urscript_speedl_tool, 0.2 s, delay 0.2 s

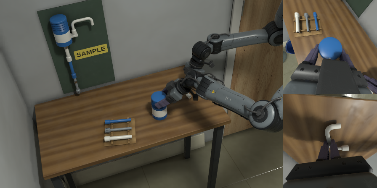R 147 1137 1227, -30 94 -14, 52 3 -86, 11. L 8 1059 1070, -70 69 20, 28 0 96, 68. Base. Camera 1947, -5 69 72, 100 7 0

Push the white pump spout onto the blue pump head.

speedl(in_tool([-0.165, -0.061, -0.045, 0.46, -0.72, -0.95]), a=5) # right
rq_move(255) # right
speedl(in_tool([-0.007, -0.040, -0.012, 0.11, 0.00, -0.13]), a=5) # left
rq_move(97) # left
set_base([0.000, 0.000, 0.00])
